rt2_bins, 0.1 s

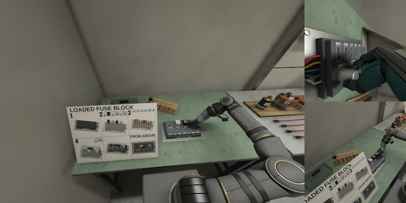R 409 -150 66, 46 24 -85, -48 88 -1, 23, tips 14 21 105, 17 57 105, 3 57 105. Base. Camera 24 150 592, 75 -7 -66, -9 -100 0

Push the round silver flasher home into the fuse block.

0 128 128 128 128 128 128 177 128 128 128 128 129 128 128 128 128 128 128 128
